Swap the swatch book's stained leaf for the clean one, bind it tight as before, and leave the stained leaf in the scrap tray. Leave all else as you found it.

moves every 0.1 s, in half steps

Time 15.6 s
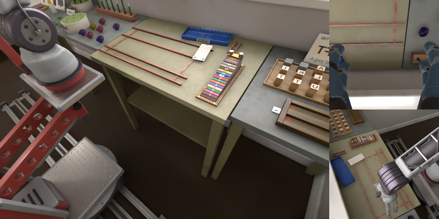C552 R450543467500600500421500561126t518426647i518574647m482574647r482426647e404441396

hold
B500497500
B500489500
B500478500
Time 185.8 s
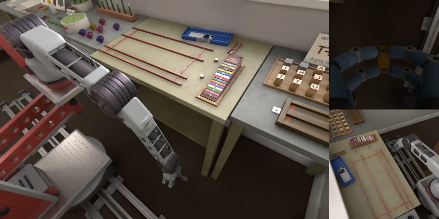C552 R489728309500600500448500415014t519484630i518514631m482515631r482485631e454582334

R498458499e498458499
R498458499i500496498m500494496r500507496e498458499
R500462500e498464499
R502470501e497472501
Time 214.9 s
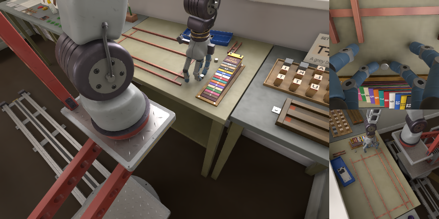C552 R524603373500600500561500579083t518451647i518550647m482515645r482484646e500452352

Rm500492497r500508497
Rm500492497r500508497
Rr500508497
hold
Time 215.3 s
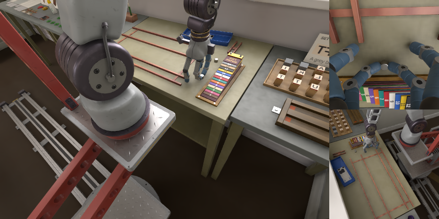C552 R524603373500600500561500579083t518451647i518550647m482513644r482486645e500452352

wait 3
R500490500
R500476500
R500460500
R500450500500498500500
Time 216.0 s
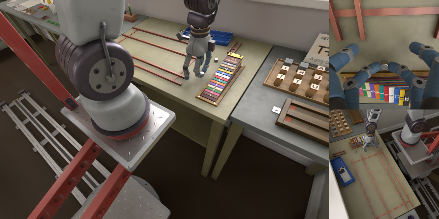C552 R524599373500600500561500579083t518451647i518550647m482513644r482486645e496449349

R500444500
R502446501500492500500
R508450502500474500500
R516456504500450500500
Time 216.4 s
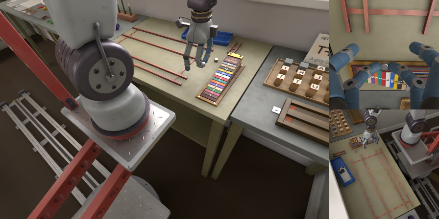C552 R524587373500600500554500584083t518451647i518550647m482513644r482486645e487444341

R527464506500426500500
R534474505500408500500
R538482506498400499500
R541488505498396499500
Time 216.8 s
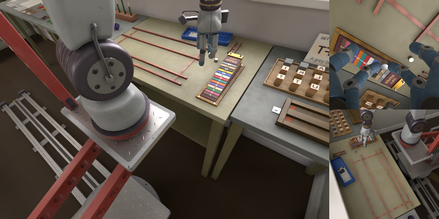C552 R531581374500600500496500600083t518451647i518550647m482513644r482486645e486444339

R544492507498396499500
R549494507500398500500
R550496510500398500500
R551498511500396500500
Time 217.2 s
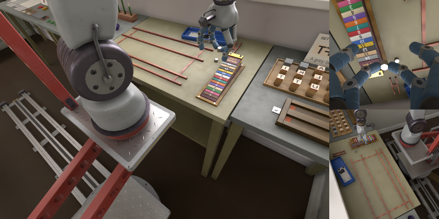C552 R539580375500600500437500578083t518451647i518550647m482513644r482486645e491445341

R553502512499396497500
R554504514499398497500
R555508517498398499500
R554512519500402500500
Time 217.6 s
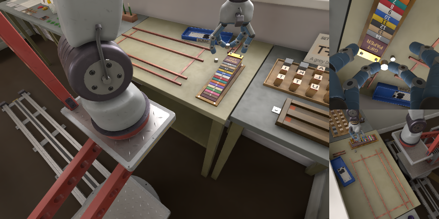C552 R550580378500600500401500515083t518451647i518550647m482513644r482486645e498449344

R541516516500420500500
R527514513501444498500
R514510508501470498500
hold
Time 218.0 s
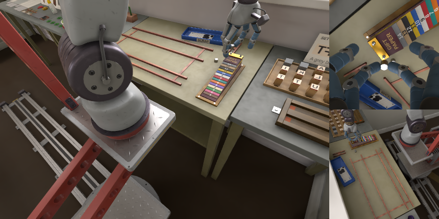C552 R558583382500600500407500463083t518451647i518550647m482513644r482486645e504452347

hold
hold
hold
R500502500
R500506500
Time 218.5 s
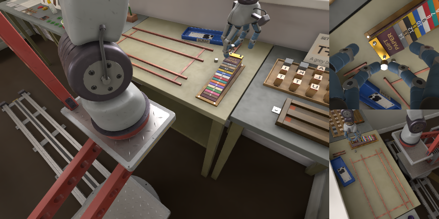C552 R558584382500600500407500463083t518451647i518550647m482513644r482486645e504452347

R501510498
R499514497
R499514497
R500512500
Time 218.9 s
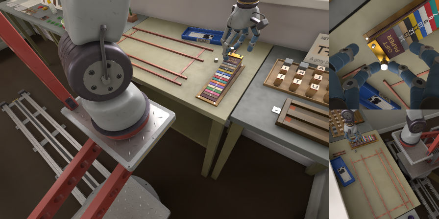C552 R558586381500600500407500463083t518451647i518550647m482513644r482486645e506453348

R500510500
R500510500
R500508500
R500506500
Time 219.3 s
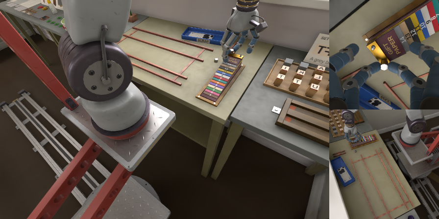C552 R558588381500600500407500463083t518451647i518550647m482513644r482486645e507454348

R500504500
hold
hold
R494500499500534500500
R489500499500570500500
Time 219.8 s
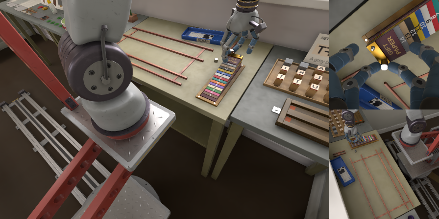C552 R558588381500600500404500471083t518451647i518550647m482513644r482487645e507454348

R486500501500594500500
R485500503499606502500
R484500505500612500500
R484502507500614500500
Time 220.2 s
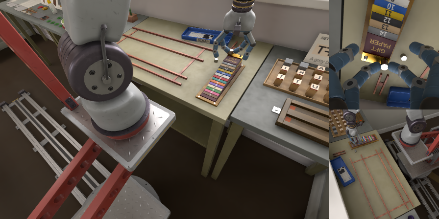C552 R555588381500600500405500533083t518451647i518550647m482514644r482487645e505453349

R487500511502614501500
R489502515502614501500
R493500517500614500500
R495502518500614500500
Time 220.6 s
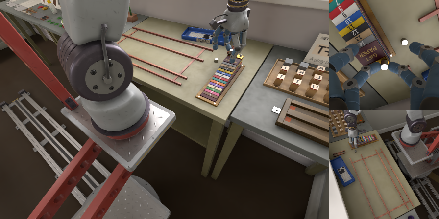C552 R552588384500600500468500595083t518451647i518550647m482513644r482487645e504453350

R500500516502614501500
R505500516502614501500
R507502516502614501500
R509502517500614500500
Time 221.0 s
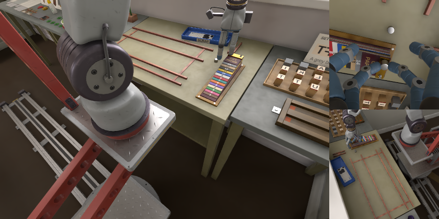C552 R553589388500600500547500588083t518451647i518550647m482513644r482487645e504454352

R511500513500614500500
R515502511502614501500
R518502505502614501500
R517502503500614500500
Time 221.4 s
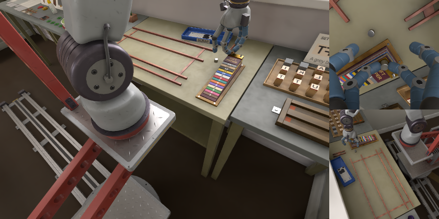C552 R555589390500600500593500536083t518451647i518550647m482513644r482487645e506455353

R516500500500614500500
R516500495500614500500
R516502493500614500500
R515502490500614500500
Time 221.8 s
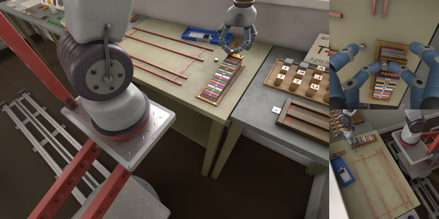C552 R559588389500600499590500456083t518451647i518550647m482514644r482487645e508456353

R512502486501614498500
R509500484501614498500
R504500484500612500500
R501502482502612501500
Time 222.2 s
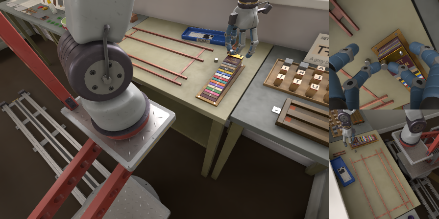C552 R561589386500600500520500402083t518451647i518550647m482514644r482487645e509456352

R498502483500614500500
R495500484500612500500
R493502487500602500500
R493500489500586500500
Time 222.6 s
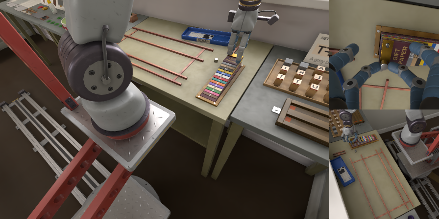C552 R560589383500600500445500416083t518451647i518550647m482514644r482487645e509455350

R496500495500552500500
R498500499500520500500
hold
hold
Rm500504500r500496500
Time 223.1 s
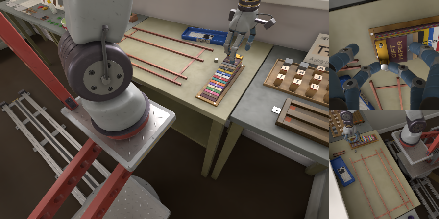C552 R560589382500600500427500431083t518451647i518550647m482514644r482487645e508455349

Rm500504499r500496499
hold
Rm500505500r500495500
Rm500504502r500496502
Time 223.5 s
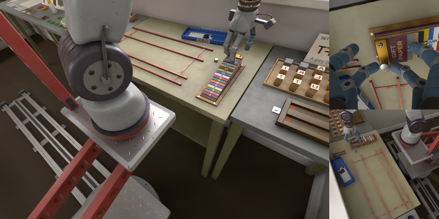C552 R560589382500600500428500431083t518451647i518550647m482517643r482483644e508455349

Rm500501502r500499502
hold
Rm500499501r500500501
Rm500500501
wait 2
R502500504500468500500
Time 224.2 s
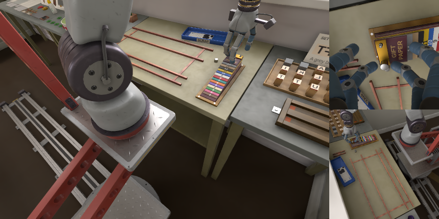C552 R560589382500600500428500431083t518451647i518550647m482520646r482480646e508455349

R507500508500432500500
R507500513500404500500
R506500515501394498500
R502500517501388498500
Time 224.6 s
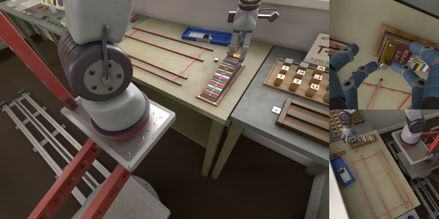C552 R561589384500600500470500405083t518451647i518550647m482520646r482480646e509456350

R499500518498386499500
R497500517498386499500
R494500515500386500500
R490500513500386500500
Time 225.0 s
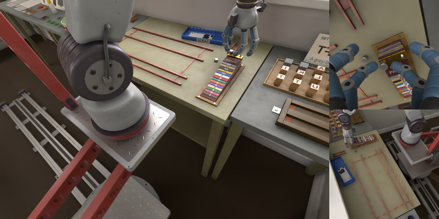C552 R560589388500600500557500418083t518451647i518550647m482520646r482480646e509456352

R487500511500386500500
R484500507500388500500
R484500505500388500500
R483500502500386500500
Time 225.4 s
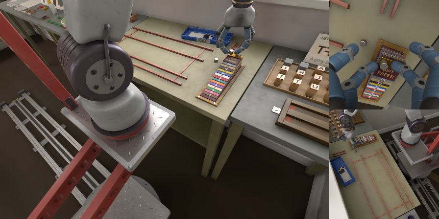C552 R558589390500600500597500475083t518451647i518550647m482520646r482480646e507456353

R482500499500386500500
R484500496500386500500
R486500492498386499500
R486500488498386499500
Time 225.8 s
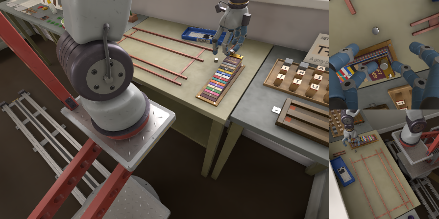C552 R554589389500600500578500562083t518451647i518550647m482520646r482480646e505454352

R489500487500386500500
R493500484499386502500
R495500484500388500500
R500498484500388500500
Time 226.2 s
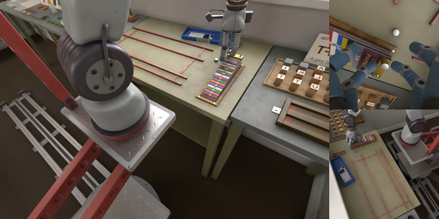C552 R552589386500600500509500600083t518451647i518550647m482520646r482480646e504453351

R503498483498386499500
R507500483498386499500
R509500484500386500500
R512502486500386500500
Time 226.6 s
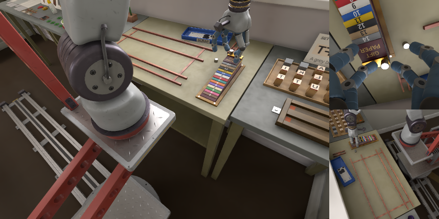C552 R553588383500600500442500581083t518451647i518550647m482520646r482480646e505453349

R515500490498386499500
R517500494498386499500
R515500497498388499500
R516500500500398500500
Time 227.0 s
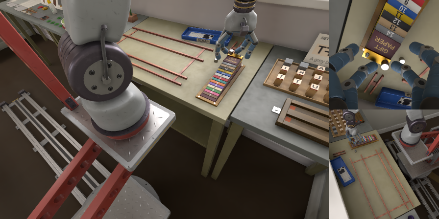C552 R556589381500600500401500513083t518451647i518550647m482520646r482480646e506454349

R512500502500414500500
R508500502500448500500
hold
hold
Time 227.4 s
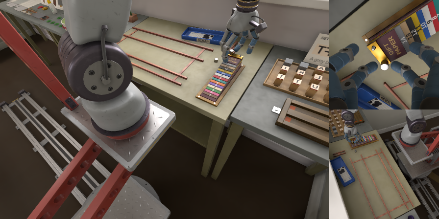C552 R558588381500600500407500464083t518451647i518550647m482520646r482480646e507454349

R500500500500500500500
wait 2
Rm500496501r500504501
Rm500492497r500508497
Rm500492497r500508497
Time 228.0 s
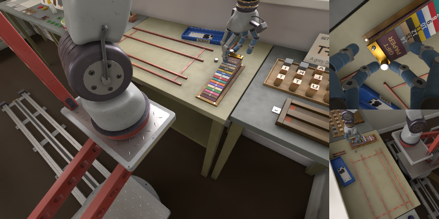C552 R558589381500600500407500464083t518451647i518550647m482515645r482485645e507454349

Rm500492497r500508497
Rm500492497r500508497
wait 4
R494500499500534500500
R489500499500568500500
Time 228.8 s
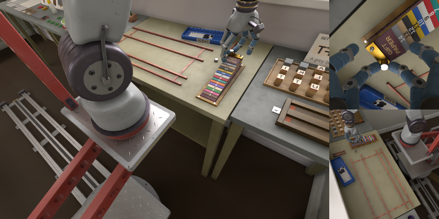C552 R558589381500600500404500471083t518451647i518550647m482514645r482487645e507454349

R485500498500594500500
R483500502500606500500
R484500505500612500500
R486500508500614500500
